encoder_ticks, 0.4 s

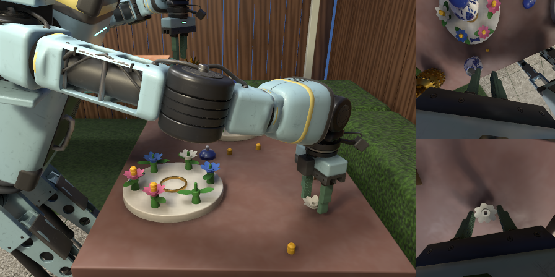R joints 105 31 -93 63 -95 77 19, 625 -262 30, 0 0 -100, 23 -97 0, 49. L joints 117 70 -72 133 103 -103 16, 359 299 255, -1 0 -100, -75 -66 1, 22. Torso joints 403. Base. Camera 322 -869 461, 10 91 -40, 99 -11 -1
3240,2404,991,2768,963,2923,2270,49,3383,2843,1232,3559,3223,870,2232,22,403,0,0,2048

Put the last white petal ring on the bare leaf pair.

3272,2522,974,3045,946,2948,2550,47,3381,2843,1231,3559,3221,872,2231,22,404,0,0,2048
